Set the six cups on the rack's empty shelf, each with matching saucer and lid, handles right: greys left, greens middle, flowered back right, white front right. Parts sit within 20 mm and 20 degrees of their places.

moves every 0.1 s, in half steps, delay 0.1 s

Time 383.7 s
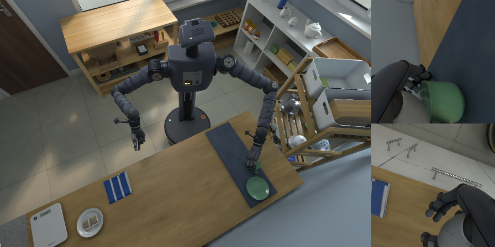C562 R425762339512533406496594533024t515527624i524566625m506566626r490540566l478539559e382749436 L613786324532579447580508560065t516493625i521414625m504412625r488414622l472416609e639730436

L505498504500534500500
L502498503500536500500
L501496502500538500500
L501498502500538500500
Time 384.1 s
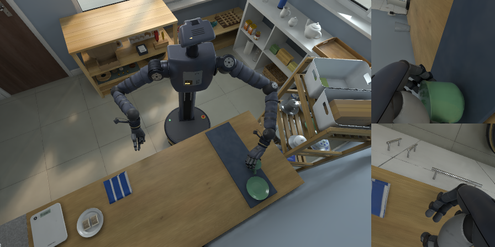C562 R425762339512533406496594533024t515527624i524566625m506566626r490540566l478539559e382748436 L613785324517579441593508537065t515493625i521414625m504412625r488414622l472416609e639731436

L503500501500536500500
L503502501500532500500
L503502501500526500500
L503504501500516500500
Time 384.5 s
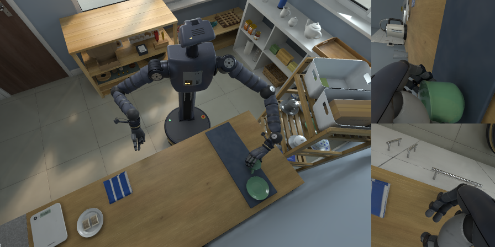C562 R425762339512533406496594533024t515527624i524566625m506566626r490540566l478539559e382748436 L613786324501579438599508512065t515493625i521414625m504412625r488414622l472416609e636735431

hold
hold
hold
L500502500t499488499i499507500m500504500r500502500
Lt500499500i500501500m500501500r500501500
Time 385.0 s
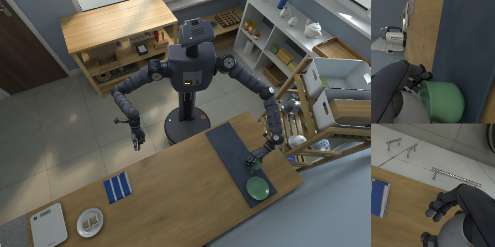C562 R425762339512533406496594533024t515527624i524566625m506566626r490540566l478539559e382748436 L613786324498579438599508507065t515493625i521414625m504412625r488414622l472416609e634736429

Lt500501500i500499500m500499500r500499500l500498500
Lt500502500i500497500m500497500r500497500l500497500
Lt500503500i500496500m500496500r500495500l500497500
Lt500506500i500492500m500493500r500492500l500491498
Lt500513500i500489501m500487500r500488500l500485495
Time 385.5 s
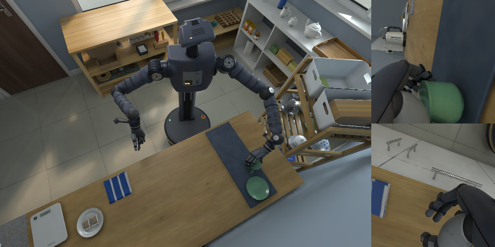C562 R425762339512533406496594533024t515527624i524566625m506566626r490540566l478539559e382748436 L613786324498579438599508507072t515497624i521410625m504408625r487410622l472413609e634736429

Lm500491500r500490500
Li500494500r500492500
Lm500499500
hold
hold
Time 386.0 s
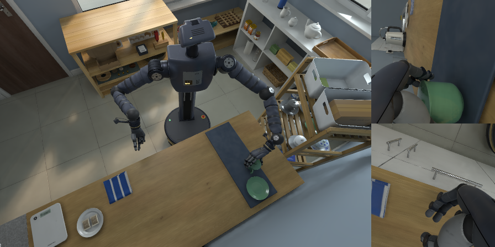C562 R425762339512533406496594533024t515527624i524566625m506566626r490540566l478539559e382748436 L613787324498579438599508507095t515509624i521400626m504398626r487397622l472399604e634736429

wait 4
L499496503500502500500
L499488506
L499476506506500501500
L499466503515502502500
L499460498524504501500
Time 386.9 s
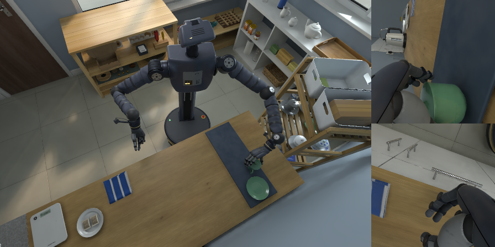C562 R425762339512533406496594533024t515527624i524566625m506566626r490540566l478539559e382748436 L613784325497580440599509507095t515509624i521400626m504398626r487397622l472399604e635735430

L499458491533502501500
L501460490536500501500e475462440
L501462490533498503500e472462440
L499468494525492503500
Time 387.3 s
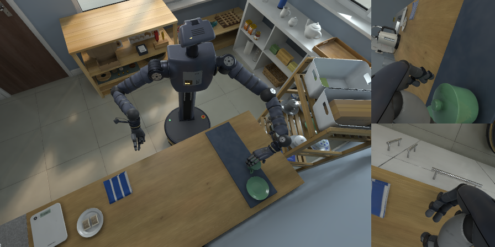C562 R425762339512533406496594533024t515527624i524566625m506566626r490540566l478539559e382748436 L613774324495592462599508507095t515509624i521400626m504398626r487397622l472399604e630726416

L498482497515480502500
L499492498507470500500
L499498498502464499500
L497500499500462500500
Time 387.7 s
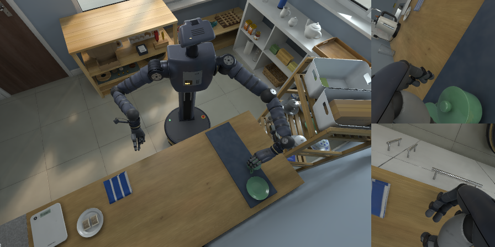C562 R425762339512533406496594533024t515527624i524566625m506566626r490540566l478539559e382748436 L613771323499596472596508525095t515509624i521400626m504398626r487397622l472399604e632724419

L497500499498464501500
L497500499498464501500
L497500499500462500500
L497500499500462500500e515484521
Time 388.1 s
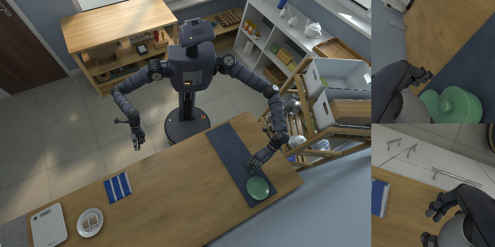C562 R425762339512533406496594533024t515527624i524566625m506566626r490540566l478539559e382748436 L613771323507596472585508552095t515509624i521400626m504398626r487397622l472399604e636723425

L499498498498464501500
L499498498498464501500
L497500499500464500500
L496500498500462500500
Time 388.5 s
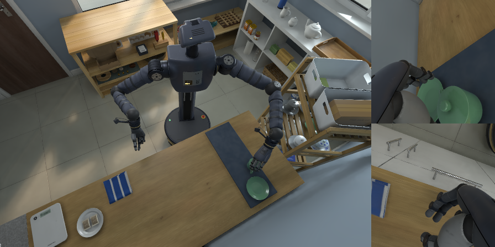C562 R425762339512533406496594533024t515527624i524566625m506566626r490540566l478539559e382749436 L613771323514596474570509571095t515509624i521400626m504398626r487397622l472399604e638721428

L498500497500462500500
L498498497500462500500
L499500498500462500500
L499500498500462500500
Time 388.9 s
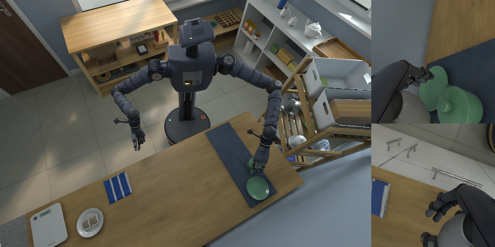C562 R425762339512533406496594533024t515527624i524566625m506566626r490540566l478539559e382749436 L613771323521596480547509588095t515509624i521400626m504398626r487397622l472399604e638719428

L499500498500462500500
L498500497500464500500
L498500497500464500500
L498500497500462500500e488502481
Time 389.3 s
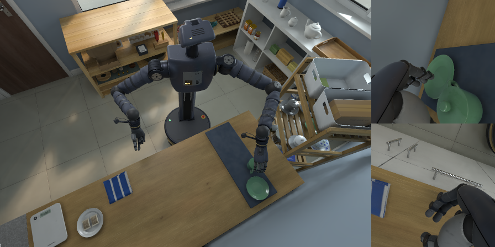C562 R425762339512533406496594533024t515527624i524566625m506566626r490540566l478539559e382749436 L612771322526596486520509598095t515509624i521400626m504398626r487397622l472399604e637720426

L498500497500462500500
L499498498500464500500
L499500498500464500500
L501500497500462500500
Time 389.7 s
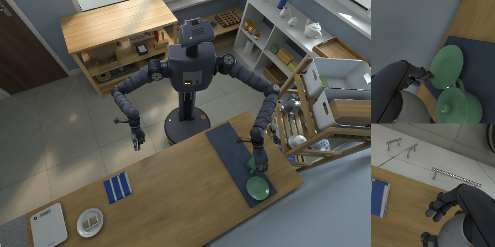C562 R425762339512533406496594533024t515527624i524566625m506566626r490540566l478539559e382748436 L612771322528596494492509599095t515509624i521400626m504398626r487397622l472399604e634721421

L498500497500462500500
L498500497500464500500e477496467
L498500497500464500500
L501498497500462500500
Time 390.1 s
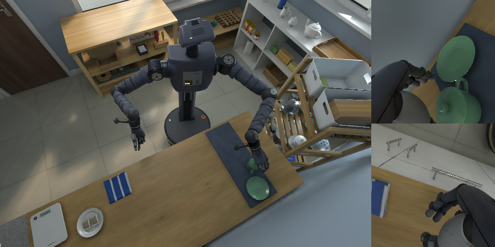C562 R425762339512533406496594533024t515527624i524566625m506566626r490540566l478539559e382749436 L612771322529596502464509593095t515509624i521400626m504398626r487397622l472399604e629722414

L501500497500464500500
L501500497502468499500
L499500498502474499500
L499500498500484500500
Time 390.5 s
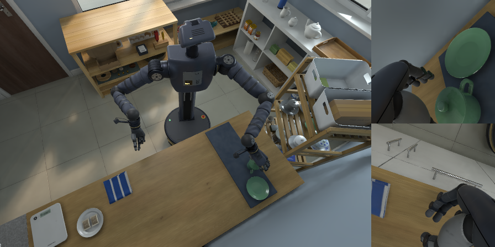C562 R425762339512533406496594533024t515527624i524566625m506566626r490540566l478539559e382749436 L612771321527596510440509579095t515509624i521400626m504398626r487397622l472399604e623722408

hold
L501500502500498500500
hold
hold
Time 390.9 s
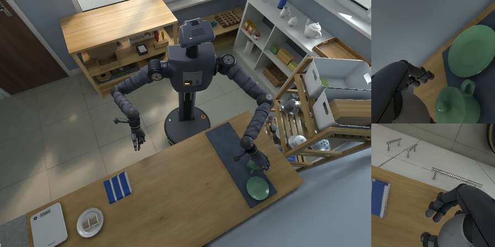C562 R425762339512533406496594533024t515527624i524566625m506566626r490540566l478539559e382749436 L612771321526596512434509574095t515509624i521400626m504398626r487397622l472399604e621723406

L498508497504500495500
L497516495510500489500
L495526496514498482500
L494534494519498477500
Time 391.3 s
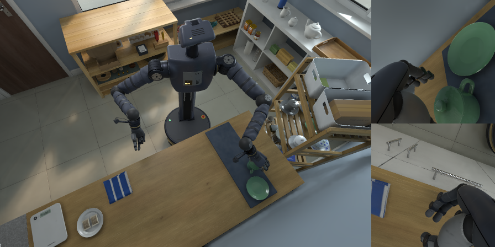C562 R425762339512533406496594533024t515527624i524566625m506566626r490540566l478539559e382749436 L612773321531593517434509574095t515509624i521400626m504398626r487397622l472399604e617724402

L493536493523498476500
L494536494521496477500
L496536498516498481500
L502534499512500485500
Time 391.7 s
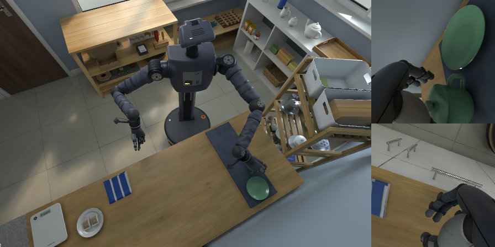C562 R425762339512533406496594533024t515527624i524566625m506566626r490540566l478539559e382749436 L611780320545584531433508574095t515509624i521400626m504398626r487397622l472399604e608726396

L505526504506500491500
L506518506502500496500
L504510502
hold
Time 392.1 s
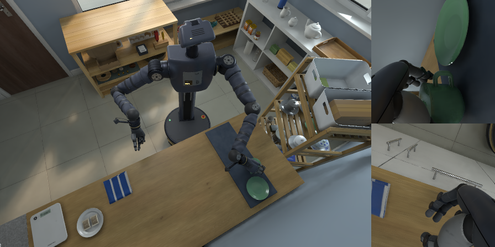C562 R425762339512533406496594533024t515527624i524566625m506566626r490540566l478539559e382749436 L612786321551578536434509574095t515509624i521400626m504398626r487397622l472399604e603729394

L498500501
hold
Lt500495501i500500499m500504500r500503500l500501501
Lt500494501i500501500r500504500l500502501
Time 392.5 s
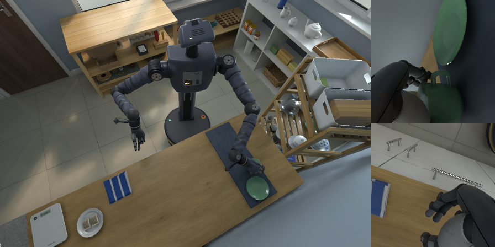C562 R425762339512533406496594533024t515527624i524566625m506566626r490540566l478539559e382749436 L612786321551578536434509575095t515509624i521400626m504398626r487397622l472399604e603730394

Lt500495500i500500499m500504500r500504500l500503502
Lt500497500m500505500r500504500l500505502
Lt500497500r500504500l500504502
Lt500496500i500496498m500505500r500504500l500502501
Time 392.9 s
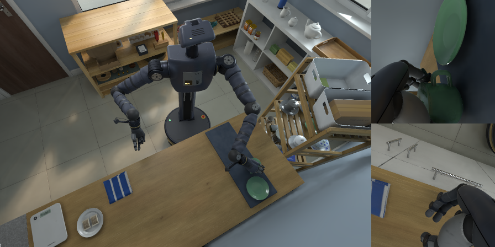C562 R425762339512533406496594533024t515527624i524566625m506566626r490540566l478539559e382749436 L612786321551578536434509574084t515502625i521405627m504403625r487402622l472403606e603730394

Li500492498m500505500r500504500l500505502
Lt500497500m500505500r500504500l500503501
Lt500497500i500493498m500505500r500504500l500504501
Lt500497500m500505500r500504500l500508501
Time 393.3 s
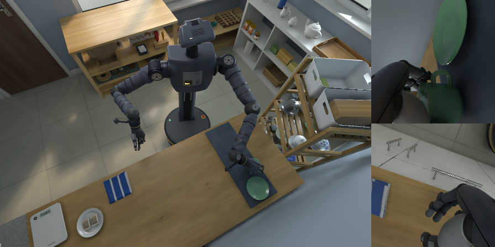C562 R425762339512533406496594533024t515527624i524566625m506566626r490540566l478539559e382749436 L612786321551578536434509574079t515498625i521399626m504409625r487407622l472408608e603730394

Lt500497500m500505500r500504500l500508501
Lt500497500m500501500r500504500l500507500
Li500502501r500499500l500493499
Lt500489500i500506502m500503499l500491499
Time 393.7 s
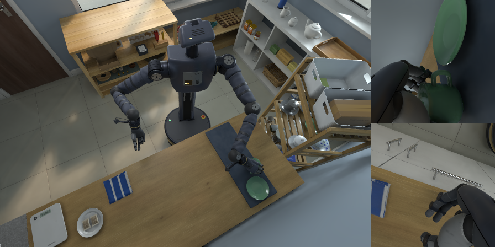C562 R425762339512533406496594533024t515527624i524566625m506566626r490540566l478539559e382749436 L612786321551578536434509575076t515496625i521396625m504413626r487412622l472417609e603730394

Lt501481499i500510503m500506499
Lt501480499i500510502m500507499
Lt500482499i500508502m500511499r500502500l500501501
Lt500483498i500505500m500515498r500504500l500502501
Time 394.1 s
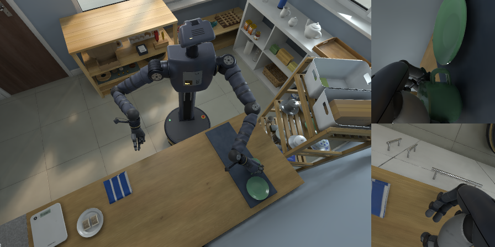C562 R425762339512533406496594533024t515527624i524566625m506566626r490540566l478539559e382749436 L612786321551578536434509575066t516490625i521408628m504410625r487409622l472408608e603730394

hold
Lt499483498i500503500l500501500
Lt499482498i500501500r501503500
L500496500
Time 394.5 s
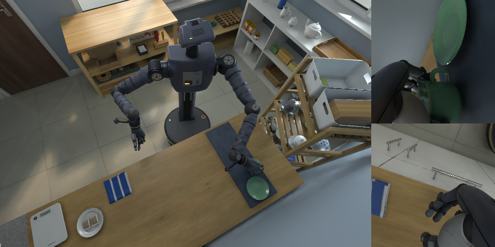C562 R425762339512533406496594533024t515527624i524566625m506566626r490540566l478539559e382749436 L612786321551578536434509575065t516491625i521410628m503411625r487411622l472411609e603730394

L500482500
L500464500e508476497
L498444501
L498426501t497482498r500503500
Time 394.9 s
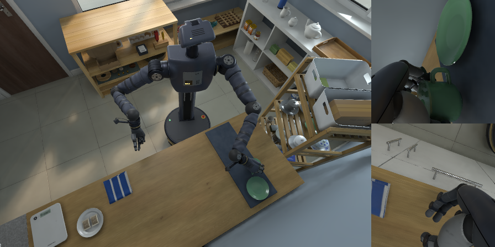C562 R425762338512533406496594533024t515527624i524566625m506566626r490540566l478539559e382748436 L612781321551578536434509575065t517490625i521410628m503410625r488411622l472410609e605725394

L492422503500508500500
L485426507500518500500
L481430512500528500500
L477432512500534500500
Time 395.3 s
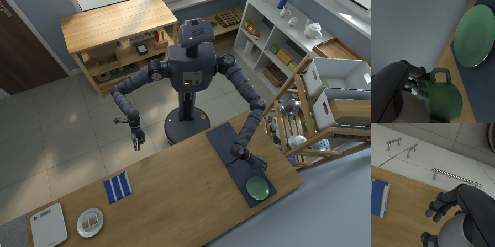C562 R425762338512533406496594533024t515527624i524566625m506566626r490540566l478539559e382749436 L611767321553578532439509579065t517490625i521410628m503410625r487411622l472410609e609720396

L471442513500538500500e539466525
L463454516500538500500t496482498m501515498e534470524
L450472522500538500500
L439488524500538500500
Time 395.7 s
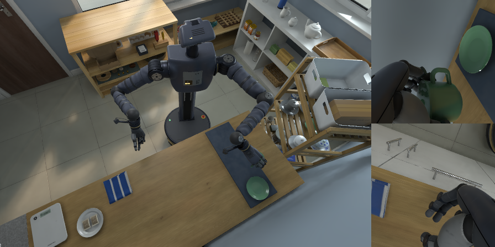C562 R425762339512533406496594533024t515527624i524566625m506566626r490540566l478539559e382748436 L604754324560578516464509593065t516490625i521410628m503410625r487411622l472410609e618713401

L436496526500538500500
L434500527501536502500
L432500528501536502500
L434500527500538500500e506494506
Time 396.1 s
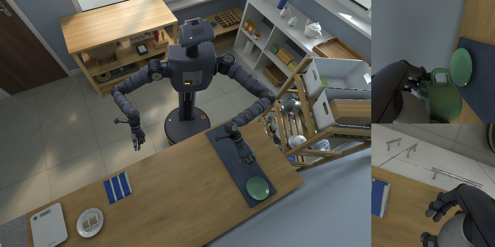C562 R425762339512533406496594533024t515527624i524566625m506566626r490540566l478539559e382748436 L590753329562578497492509599065t516490625i521410628m504410625r487411622l472410609e622713405

L434500527500538500500
L434498527500538500500
L434498527500538500500
L437500527501538502500
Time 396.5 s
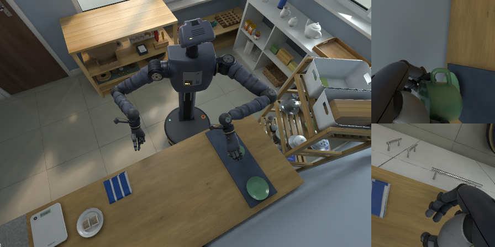C562 R425762339512533406496594533024t515527624i524566625m506566626r490540566l478539559e382749436 L575753334559578479522509597065t516490625i521410628m504410625r487411622l472410609e623713406

L437502527501538502500
L437500527500538500500e501498502
L434500527500538500500t496482498m501515498e499492498
L436500526500538500500
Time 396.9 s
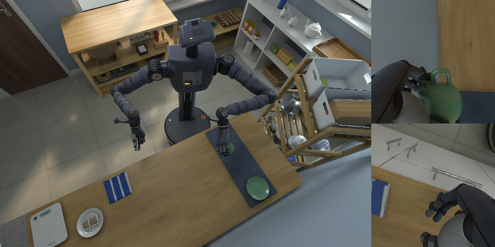C562 R425762339512533406496594533024t515527624i524566625m506566626r490540566l478539559e382748436 L561753339550578463549509587065t515490625i521410628m504410625r487411622l472410609e624713407

L436500526500538500500
L436500526500538500500
L437500527500538500500
L439500526500538500500
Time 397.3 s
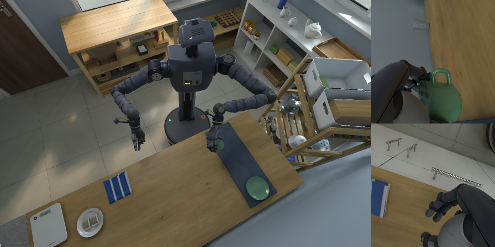C562 R425762339512533406496594533024t515527624i524566625m506566626r490540566l478539559e382748436 L544754345536578449575509566065t515491625i521410628m504410625r487411622l472410609e623713406

L438500525501538502500
L439502524501536502500e492494491
L452504518500530500500
L466506514500520500500
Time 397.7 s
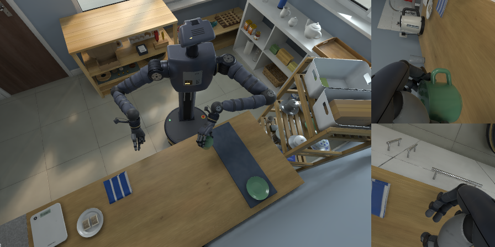C562 R425762339512533406496594533024t515527624i524566625m506566626r490540566l478539559e382748436 L530754350520578441590509542065t515491625i521410628m504410625r487411622l472410609e621712404

L484504508500510500500
hold
hold
hold
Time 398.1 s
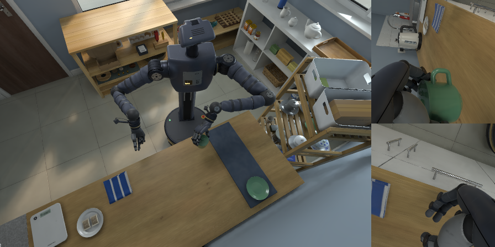C562 R425762339512533406496594533024t515527624i524566625m506566626r490540566l478539559e382748436 L526755351516578440593508536065t515491625i521410628m504410625r487411622l472410609e620713403

hold
B497500503
B489500511
B478500523
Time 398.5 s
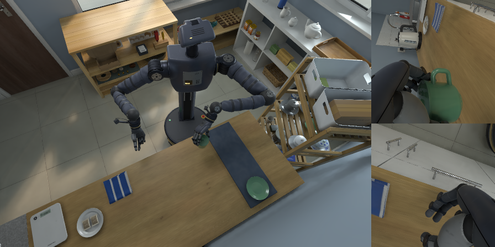C562 R426762338513533407495594533024t515527624i524566625m506566626r490540566l478539559e382748436 L527755352517578440593509537065t514491625i521410628m504410625r487411622l472410609e620713404

B466499534
R503494508 L502494511 B456498543
B448498551
Lt498482498 B442497556
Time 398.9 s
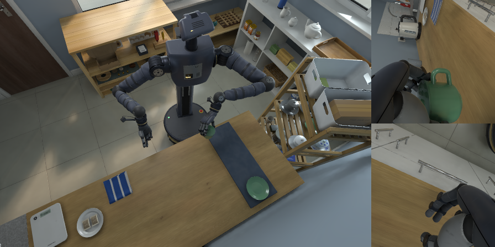C562 R440762346524533409492594532024t515527624i524566625m506566626r490540566l478539559e385748437 L539755371523578442588509547065t514491625i521410628m504410625r487411622l472410609e624713430

R499500503 B438497561
L499496503 B436496563
B437496563
R500498500 B440497560
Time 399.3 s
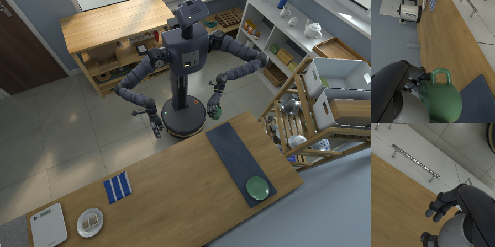C562 R459762363541533415486594530024t515527624i524566625m506566626r490540566l478539559e388748441 L552755407534578448577509563065t515491625i521410628m504410625r487411622l472410609e625713479

B446497553
B453498547
B462498538
R498502497 L500502496 B472499527
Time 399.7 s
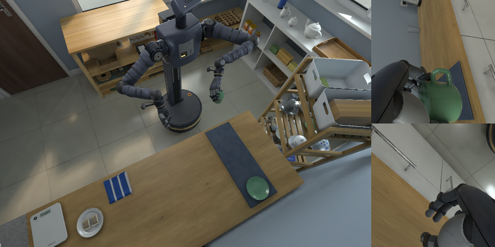C562 R474762381555533423481594527024t515527624i524566625m506566626r490540566l478539559e390748446 L557755440543578454565509576065t515491625i521410628m504410625r487411622l472410609e615713530

B483499516
R500504496 L499502494 B495500506
R500504496 B507500505
B518500510
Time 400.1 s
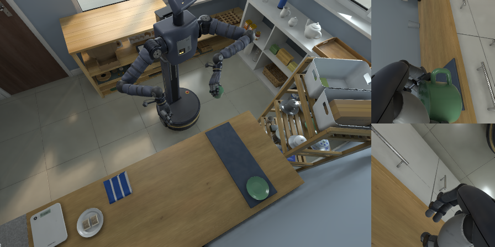C562 R475762384557533425480594526024t515527624i524566625m506566626r490540566l478539559e390748447 L557755445544578455563509577065t515491625i521410628m504410625r487411622l472410609e612713537

Lt499482498i499501500 B528500518
B537501526
R506500499 L507500500 B545501530
B552501531
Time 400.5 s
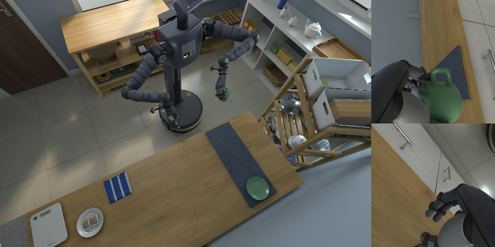C562 R496762371562533429479594525024t515527624i524566625m506566626r490540566l478539559e407748429 L573755438547578459558509581065t515491625i520410627m504411625r487411622l472410609e623713532

L502500499 B558502533
B562502537
B565502537
R503500501 B566503537
